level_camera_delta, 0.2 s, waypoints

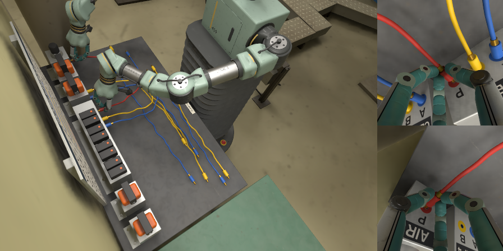R -397 902 813, -20 96 -17, 65 1 -76, 8, tips 0 -18 150, 7 5 147, -8 5 147. L -234 903 556, -20 96 -20, 46 -9 -88, 8, tips 0 17 149, 8 -6 148, -7 -6 147. Base. Camera 962, 13 87 47, 99 -15 0

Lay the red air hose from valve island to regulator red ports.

R495500496500500500492t500511496i497494498m501493498 L495500497499500502492t500489495i498507498m502507498 B500500500
